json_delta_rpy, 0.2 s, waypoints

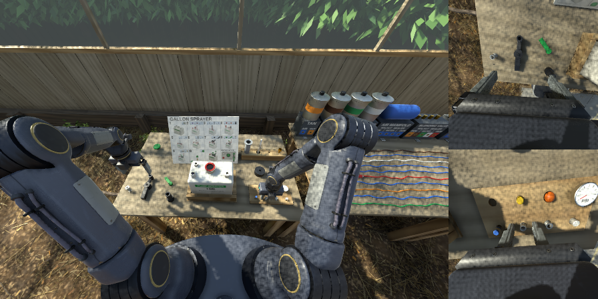R 383 -226 28, 0 -1 -100, -4 -100 1, 38. L 440 416 195, 0 0 -100, 0 -100 0, 110. Base. Head 0 49. Camera 52 1 798, 66 0 -75, 0 -100 0

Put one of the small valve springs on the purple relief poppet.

{"right": {"position": {"x": 0.6, "y": 0.4, "z": -1.5}, "rotation": {"roll": 0.0, "pitch": -0.1, "yaw": 0.0}}, "left": {"position": {"x": -0.3, "y": -0.1, "z": 0.0}}, "base": {"forward": -0.1, "left": 0.1, "turn_left": 0.0}}
